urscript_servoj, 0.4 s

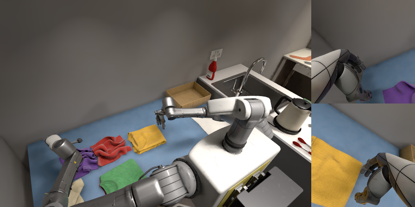R joints 46 34 -58 107 40 -94 80, 598 -101 96, -32 7 -94, 93 -17 -33, 54, tips 13 15 134, 25 86 136, 7 86 135, -11 86 132. L joints 22 74 -41 99 16 -44 77, 680 553 180, 30 11 -95, -89 -31 -32, 59, tips 12 -13 134, 25 -89 136, 7 -88 135, -11 -90 131. Torso joints 795. Base. Camera -120 446 1081, 63 -42 -66, -52 -85 5
servoj([0.8059, 0.5999, -1.0056, 1.8745, 0.6965, -1.6429, 1.3979]) # right
rq_move(121) # right
set_thumb([0.013, 0.015, 0.134]) # right
set_index([0.025, 0.086, 0.136]) # right
set_middle([0.007, 0.086, 0.135]) # right
set_ring([-0.011, 0.086, 0.132]) # right
servoj([0.3926, 1.2987, -0.7144, 1.7267, 0.2737, -0.7765, 1.3514]) # left
rq_move(109) # left
set_thumb([0.012, -0.013, 0.134]) # left
set_index([0.025, -0.089, 0.136]) # left
set_middle([0.007, -0.088, 0.135]) # left
set_ring([-0.011, -0.090, 0.131]) # left
set_torso([0.795])
set_base([0.000, 0.000, 0.0000])

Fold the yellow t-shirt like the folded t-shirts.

servoj([0.7771, 0.5378, -0.9619, 1.8479, 0.6514, -1.7732, 1.6509]) # right
rq_move(125) # right
set_thumb([0.013, 0.016, 0.134]) # right
servoj([0.3776, 1.2640, -0.6924, 1.6652, 0.2169, -0.7529, 1.3713]) # left
rq_move(108) # left
set_thumb([0.013, -0.013, 0.134]) # left
set_base([0.000, 0.000, -0.0001])
